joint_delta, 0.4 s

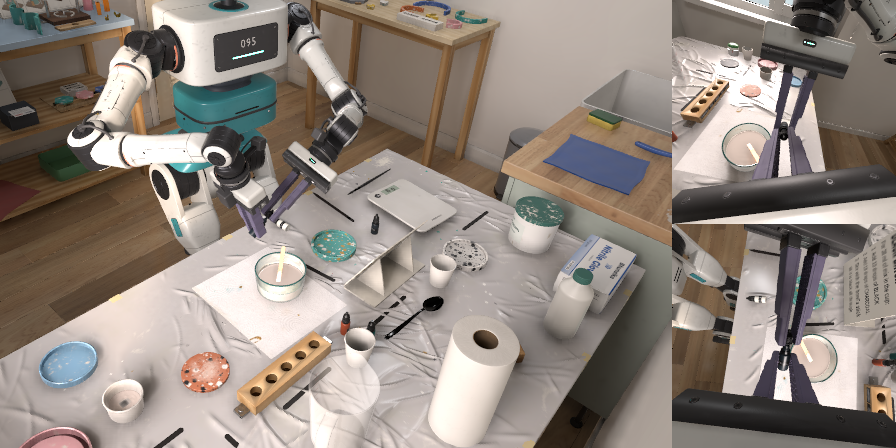R joints 63 50 -53 89 -90 96 -56, 492 -248 141, -4 34 -94, 100 1 -4, 19. L joints 55 1 -54 73 -101 63 164, 493 -208 164, -1 -82 -57, -91 -22 35, 15. Torso joints 337. Base. Camera 1276 -854 903, -54 60 -60, 70 71 8

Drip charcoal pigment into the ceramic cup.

R501500500501500501501499 L501518507522506511507499 B500500500
